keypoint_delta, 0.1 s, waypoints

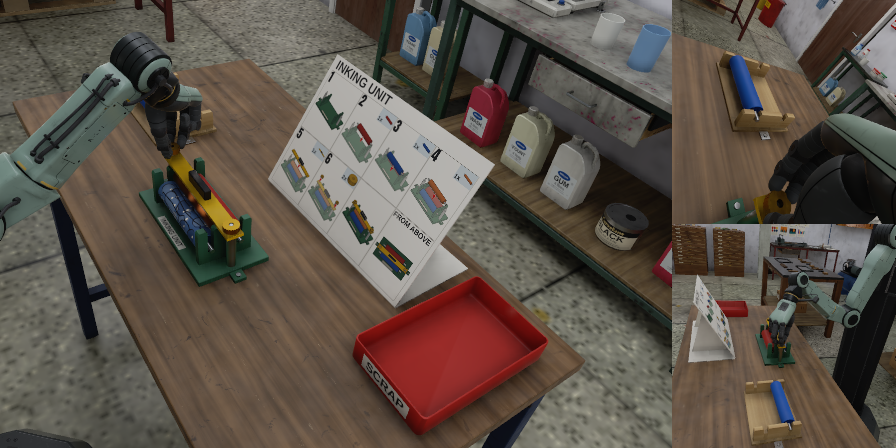R -238 659 946, 1 100 0, 18 0 98, 20, tips 20 35 148, 31 74 149, 8 74 149, -14 50 72. Camera 776, 8 66 75, 99 -12 0

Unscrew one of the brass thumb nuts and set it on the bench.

R499500500508500513492500486t503526492i497486495m499486494r500500500
